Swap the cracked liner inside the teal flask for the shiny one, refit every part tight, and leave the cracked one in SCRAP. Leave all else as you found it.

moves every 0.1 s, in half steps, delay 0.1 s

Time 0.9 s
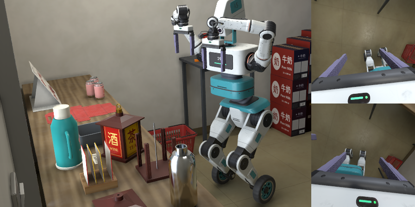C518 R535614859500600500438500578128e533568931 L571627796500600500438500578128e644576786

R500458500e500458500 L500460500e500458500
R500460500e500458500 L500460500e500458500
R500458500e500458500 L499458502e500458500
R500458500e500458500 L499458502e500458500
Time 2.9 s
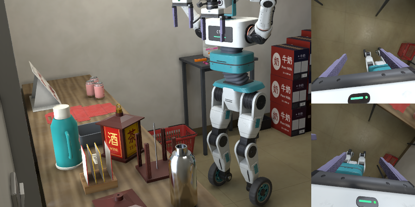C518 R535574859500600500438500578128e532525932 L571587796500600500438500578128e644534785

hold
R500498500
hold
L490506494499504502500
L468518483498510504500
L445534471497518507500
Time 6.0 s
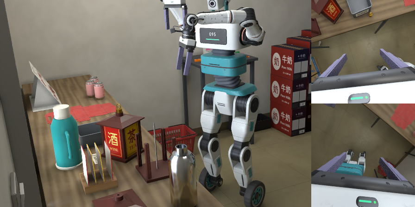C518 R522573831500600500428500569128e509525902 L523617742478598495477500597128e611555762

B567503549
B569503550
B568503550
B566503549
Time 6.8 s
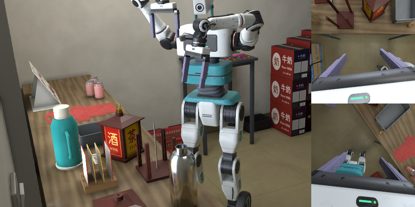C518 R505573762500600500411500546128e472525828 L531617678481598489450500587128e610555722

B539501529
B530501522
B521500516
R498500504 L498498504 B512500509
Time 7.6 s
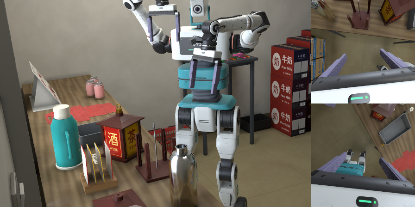C518 R503573737500600500407500537128e464525799 L537617656482598487442500582128e611555707

B535499455
L496504498 B543498445
L497500501 B549497437
B554497431
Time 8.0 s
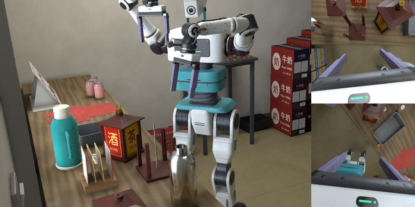C518 R488573733500600500413500549128e457525799 L511617647480598490453500588128e591555688

B557496427
B559496424
B560496422
B559496423
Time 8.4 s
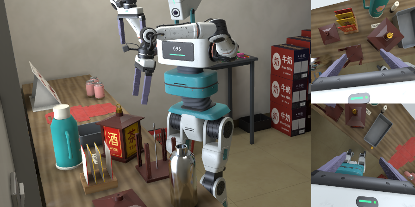C518 R461573728500600500425500567128e446525800 L465617640479598495474500596128e552555663

R499500502 L499500502 B557496427
B552496432
B547497438
B541498447
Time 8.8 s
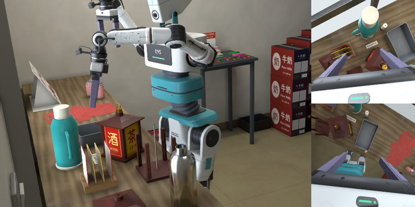C518 R433573731500600500442500582128e434525804 L417617644478598499496500600128e507555647

L503498499 B534499457
R503500499 B525499468
B515499479
L504496500 B506500491
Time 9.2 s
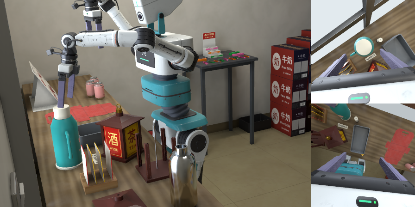C518 R417574735500600500454500589128e428525807 L389617651479598502510500600128e479555642

R504498500
hold
hold
hold
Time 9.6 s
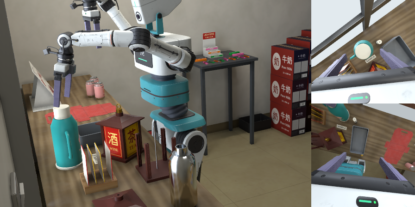C518 R416573736500600500455500589128e428525808 L387617652478598503511500599128e476555642

hold
hold
L496512500500522500500
L490524503500544500500
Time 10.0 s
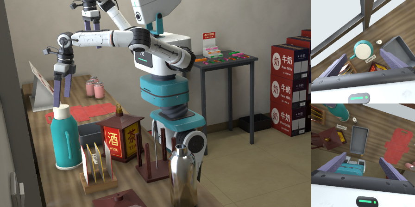C518 R416573736500600500455500589128e428525808 L387617652478598503511500599128e476555642

L491534501500558500500
L491536501500564500500
L495534502500568500500e479532504
L498534504499570502500e478526506
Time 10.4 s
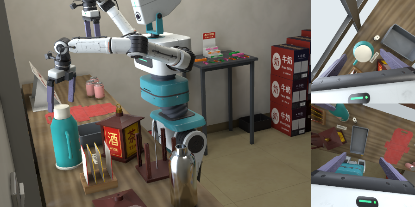C518 R415573736500600500455500589128e428525808 L385623653481598511549499587128e473562640

L499536502499576502500
L502538501500582500500
L502540501500584500500
L502540501499582502500
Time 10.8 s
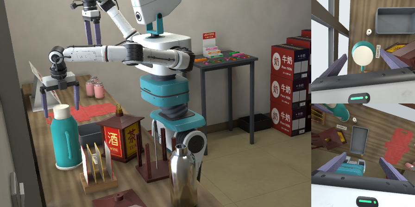C518 R416573736500600500455500589128e428525808 L385631653490597520588499547128e467570643

L502536501497576501500
L502534501497566501500
L502538501499546502500
L501540498500526500500
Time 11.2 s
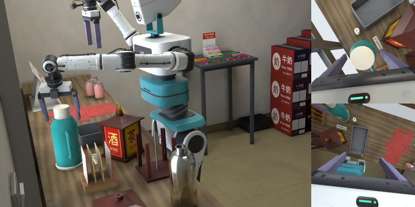C518 R415573736500600500455500589128e428525808 L385639653502598522600500492128e458578652

L499528497
hold
hold
L500498500
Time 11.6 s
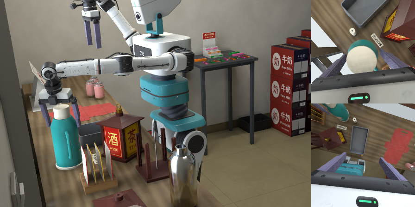C518 R415573736500600500455500589128e428525808 L386645653505597522598500481128e456582654

hold
hold
L498498499499502502460
L498498499499502502460
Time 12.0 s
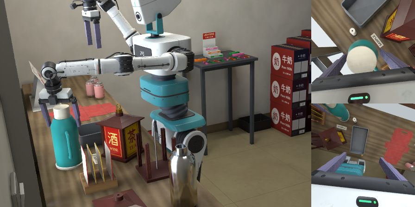C518 R415573736500600500455500589128e428525808 L386645653504598522598500481128e456582654

L498498499500500500460
L500500500500500500500
L507494499500508500490
L516488493500520500490e505486493
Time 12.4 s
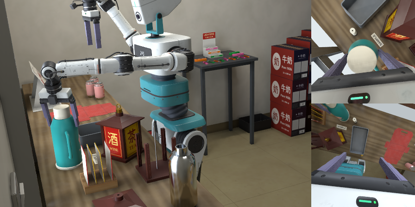C518 R415573736500600500455500589128e428525808 L385644653504598521598500480115e456581653

L522488489500538500490e502488501
L521490491500550500500
L518500494500546500500
L513504495500536500500
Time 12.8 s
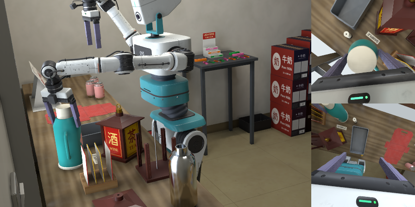C518 R415573736500600500455500589128e428525808 L389643651509598520590500456115e456580654

L509514495500520500500
L503522499
L500526500500494500500
L500528500500486500500
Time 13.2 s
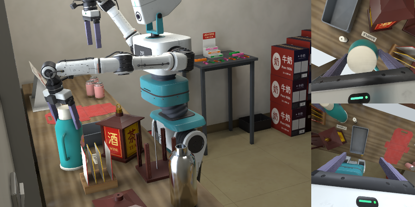C518 R416573736500600500455500589128e428525808 L391644651512598518581501441115e456581655

L500528500501474498500
L500528500501464498500
L500528500501454498500e522500463
L500528500501446498500e525498460
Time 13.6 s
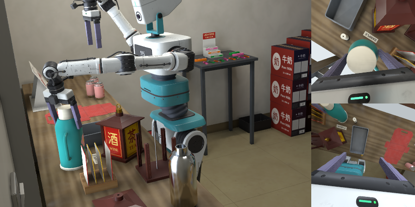C518 R416573736500600500455500589128e427525808 L391645651509598519589501454116e459581650

L498526499502434496500e531498461
L498526499502422496500e537494457
L498524499501410498500e541490452
L496522498501400498500e543484457
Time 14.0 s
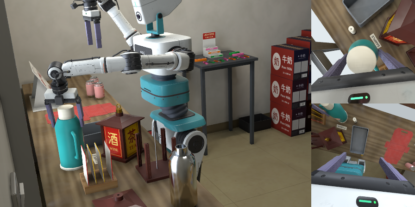C518 R416573736500600500455500589128e427525808 L390645651499598522600502499116e466578642

L496520498502396496500e539482468
L497518497502394496500e533480477
L497518497502394496500e525478486
L497518497503396499500e514472497
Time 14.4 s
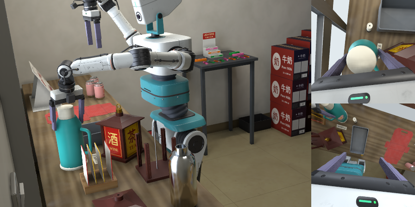C518 R416573736500600500455500589128e428525808 L390644651484598515574502567115e475572634

L497518497503396499500e503468508
L498518495503396497500e493472517
L498518495503394497500e485472526
L500518496503394499500e479488524
